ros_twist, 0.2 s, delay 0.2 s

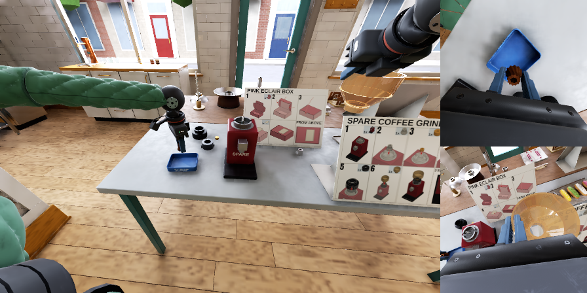R 627 -214 400, 80 3 -60, 3 -100 0, 7. L 601 295 98, 0 0 -100, 73 69 0, 34. Camera 145 20 478, 78 18 -60, 22 -98 0

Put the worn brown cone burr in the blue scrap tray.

right_twist: {linear: {x: -0.001, y: -0.003, z: 0.000}, angular: {x: 0.00, y: 0.00, z: 0.00}}
right_gripper: {position: 0.000}
left_twist: {linear: {x: 0.002, y: -0.001, z: -0.008}, angular: {x: 0.00, y: 0.00, z: 0.00}}
left_gripper: {position: 0.000}
